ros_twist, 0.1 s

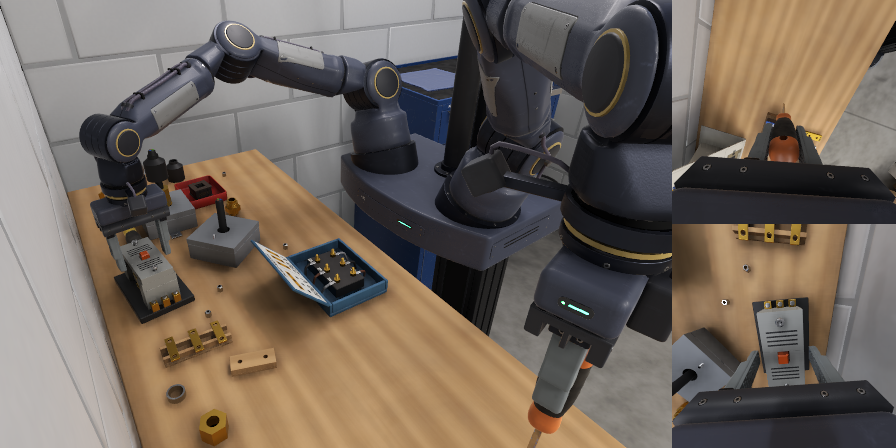R 653 -119 936, 0 0 -100, 100 6 0, 70. L 488 539 1144, 0 0 -100, -98 -21 0, 32. Base. Camera 762 628 1425, -49 -69 -53, -81 58 0

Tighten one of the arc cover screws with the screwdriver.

right_twist: {linear: {x: -0.035, y: -0.011, z: 0.155}, angular: {x: 0.00, y: 0.00, z: 0.00}}
right_gripper: {position: 0.070}
left_twist: {linear: {x: 0.000, y: 0.000, z: 0.000}, angular: {x: 0.00, y: 0.00, z: 0.00}}
left_gripper: {position: 0.000}
cmd_vel: {linear: {x: 0.000, y: 0.000}, angular: {z: 0.00}}
